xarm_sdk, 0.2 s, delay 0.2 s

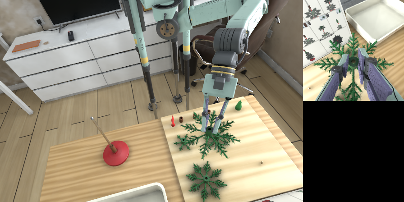R 791 -57 247, 56 -43 -71, -61 -79 0, 18. Camera 1044 -230 718, -66 5 -75, 25 96 -15
arm.set_servo_cartesian([790.5, -56.9, 247.0, -180.0, -45.1, -37.8])
arm.set_gripper_position(131)

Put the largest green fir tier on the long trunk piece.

arm.set_servo_cartesian([754.0, -148.0, 290.8, -180.0, -45.1, -53.3])
arm.set_gripper_position(1)
